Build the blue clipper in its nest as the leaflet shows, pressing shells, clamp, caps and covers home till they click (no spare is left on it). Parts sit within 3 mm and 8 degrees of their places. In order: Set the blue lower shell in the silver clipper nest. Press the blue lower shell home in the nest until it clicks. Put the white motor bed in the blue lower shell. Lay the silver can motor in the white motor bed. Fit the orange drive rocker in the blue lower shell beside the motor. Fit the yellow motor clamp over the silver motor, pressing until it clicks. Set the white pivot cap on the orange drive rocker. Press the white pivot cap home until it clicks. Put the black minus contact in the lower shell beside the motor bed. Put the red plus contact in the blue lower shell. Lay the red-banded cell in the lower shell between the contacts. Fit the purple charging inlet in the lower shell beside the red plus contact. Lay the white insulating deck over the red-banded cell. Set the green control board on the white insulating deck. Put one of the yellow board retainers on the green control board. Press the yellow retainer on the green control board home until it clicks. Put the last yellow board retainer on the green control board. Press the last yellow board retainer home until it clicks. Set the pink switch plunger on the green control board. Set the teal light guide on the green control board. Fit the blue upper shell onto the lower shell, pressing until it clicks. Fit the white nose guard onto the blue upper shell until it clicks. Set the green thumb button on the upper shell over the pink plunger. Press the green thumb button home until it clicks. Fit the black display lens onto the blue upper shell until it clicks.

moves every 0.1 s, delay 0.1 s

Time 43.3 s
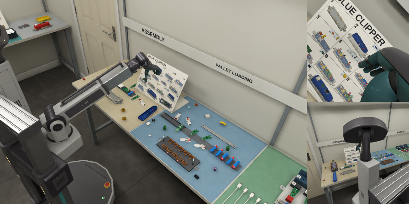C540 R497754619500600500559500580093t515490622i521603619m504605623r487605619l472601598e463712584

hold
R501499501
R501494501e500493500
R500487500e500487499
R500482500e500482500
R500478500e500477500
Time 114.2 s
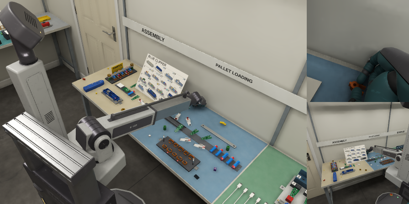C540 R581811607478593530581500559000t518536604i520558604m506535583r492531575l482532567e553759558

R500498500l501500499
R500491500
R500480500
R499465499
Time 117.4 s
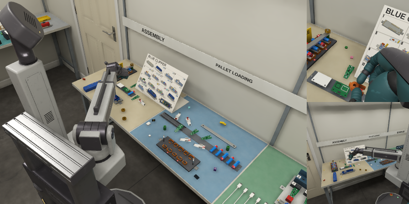C540 R434768637473592527572500569000t517535604i519558604m506534581r492530574l482531566e430722577

R448525525
R453533522500498501500
R458541519
R470546514
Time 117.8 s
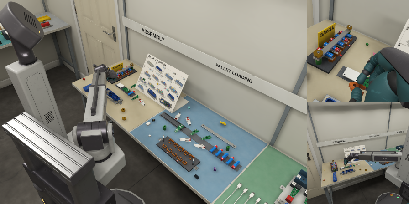C540 R415779645473592527571500571000t517535604i519558604m506534581r492530574l482531566e416730584

R482547509
R493538504
R498526501
R501513500
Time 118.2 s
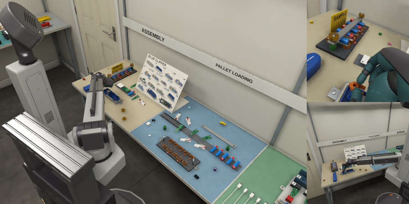C540 R407798648472592527570501571000t517535604i519558604m506534581r492530574l482531566e408747588

hold
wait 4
R502499500
hold
R502499500
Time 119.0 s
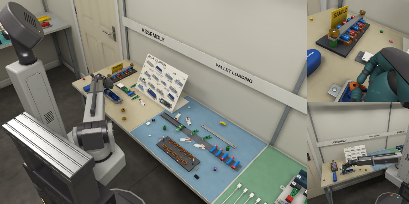C540 R408799648472592527570501571000t517535604i519558604m506534581r492530574l482531566e408748588

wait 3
R501502499500500501500
R501504499499501503500t500501498
R502505500
hold
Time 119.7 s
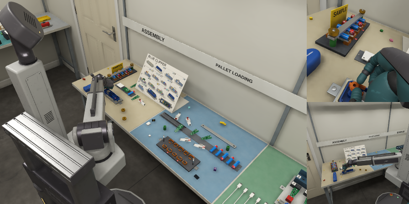C540 R408800648470592526571503570000t517535604i519558604m506534581r492530574l482531566e409749589

R501503500
R501504500
R501505500
R501505500
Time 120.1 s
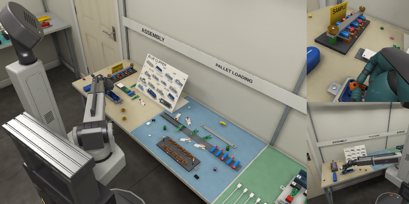C540 R408801648470592526571503570000t517535603i519558604m506534581r492530574l482531566e409750589

R501506500
R501506500
R501506500
R501504500
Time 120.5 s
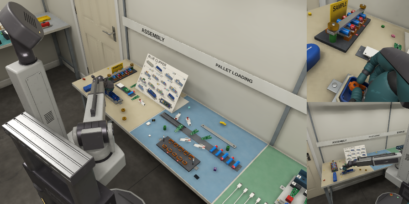C540 R408804648470592526571503570000t517535603i519558604m506534581r492530574l482531566e409753589

R501502500
hold
hold
Rt500501500
Rt500501500i500499500
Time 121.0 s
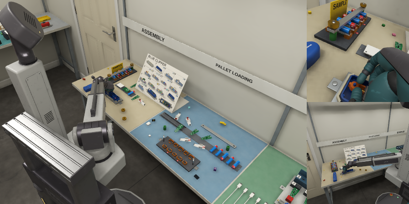C540 R408805648470592526571503570000t518535603i519558604m506534581r492530574l482531566e409753589

Rt500499500i500501500r500500501l500500501
Rr500500501l500500501
Rt500498500i500501500r500500499l501500500
Rt500496501i499505501m500501502r500500501l500500501
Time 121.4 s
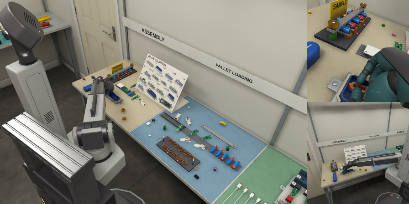C540 R408805648470592526571503570000t517535604i519559604m506534581r492530574l482531567e409753589

Rt500495500i499506501m500501503r500501502l500501502
Rt500497500m500501503r500501503
Rm500501503l500501502
Rl500501502
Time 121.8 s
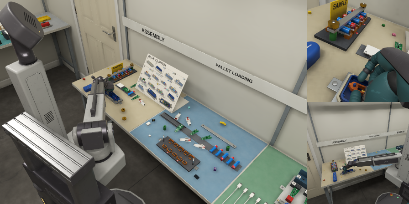C540 R408805648470592526571503570005t518530604i518565605m506536585r492531577l482532569e409753589

Rm500501502r499500501l500500502
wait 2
R501491500t500497500i499503500
R502483499
R509479495500502500500
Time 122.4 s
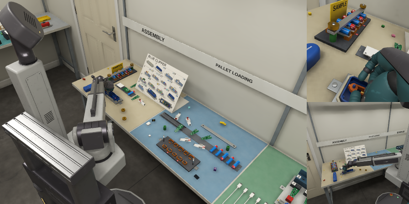C540 R408802648470592526571503570009t518528604i518567605m506537587r491531578l481532570e409750589

R518480490500504500500
R531482482499508500500
R544485475499511499500
R552488470498514499500
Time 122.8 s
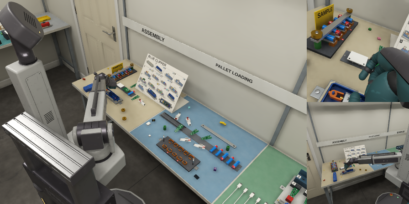C540 R420794641473592528578503562010t518527604i518568605m506537587r491531578l481532570e417743582

R556491468498515499500
R557494467498514498500
R558496467498514498500
R558497468498515498500
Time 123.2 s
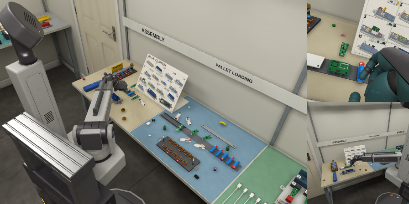C540 R444791628481593531589503545010t518527604i518568605m506537587r491531578l481532570e430740572

R558497468498515498500
R558498468498515499500
R559498468498514499500
R559499468497514499500
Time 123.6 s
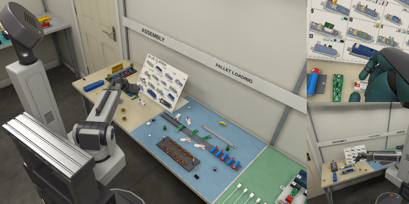C540 R469790615489594532597503526010t518527604i518568605m506537587r491531578l481532570e445738565

R559499468497514499500
R559500468497514499500
R559500469498514499500
R560500470498513499500
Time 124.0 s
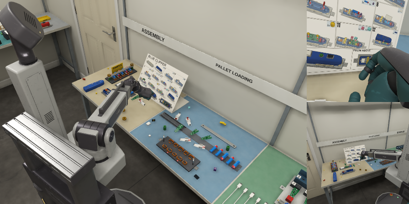C540 R493789602495595530600503506010t518527604i518568605m506537587r491531578l481532570e461738559

R561501469497512499500
R561501470497512499500
R561502471497512499500
R561502471497512499500
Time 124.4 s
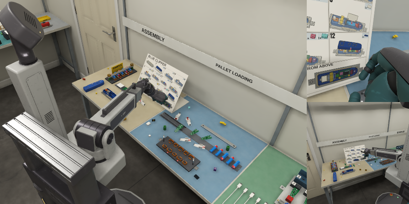C540 R519789590501596527599502489010t518527604i518568605m506537587r491531578l481532570e480737555

R561503471498512499500
R561503472498511499500
R562504472498510500500
R562504473498510500500
